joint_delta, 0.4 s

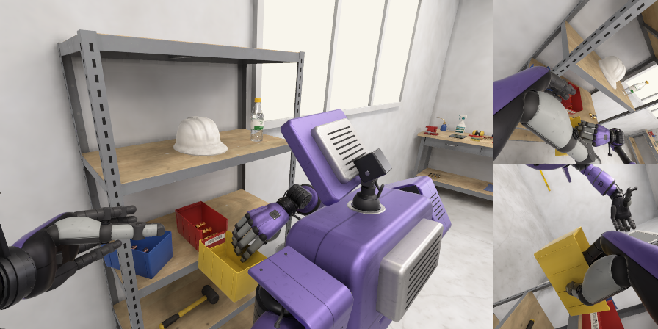R joints 63 24 -60 139 58 -60 -9, 445 132 1008, 37 47 -80, -30 88 38, 0, tips 27 68 216, 37 94 219, 7 91 218, -22 88 212, -48 92 191. L joints 100 122 -63 118 -18 70 -137, 362 540 1363, -5 -99 -16, -97 1 24, 168, tips 26 19 216, 37 -183 218, 7 -183 219, -22 -184 213, -49 -181 180. Torso joints 370. Camera -217 701 1701, 71 -62 -33, -65 -76 1

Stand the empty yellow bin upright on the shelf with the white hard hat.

R594505579503628469514500t500518494i499488495m500496498r501496498l500500500 L499499501499499501501500t500500500i500500500m500500500l500500500
